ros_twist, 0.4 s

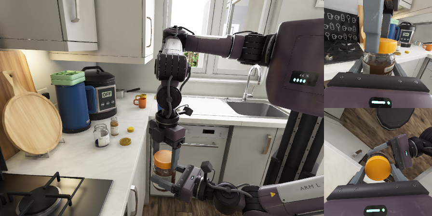R 473 -275 141, 0 0 -100, 0 100 0, 72. L 474 -285 83, 31 -95 0, -95 -31 1, 75. Camera 801 42 477, -65 -68 -34, -73 68 4

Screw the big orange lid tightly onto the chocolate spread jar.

right_twist: {linear: {x: 0.001, y: 0.000, z: 0.000}, angular: {x: 0.00, y: 0.02, z: -0.19}}
right_gripper: {position: 0.062}
left_twist: {linear: {x: 0.000, y: 0.000, z: 0.000}, angular: {x: 0.00, y: 0.00, z: 0.00}}
left_gripper: {position: 0.065}
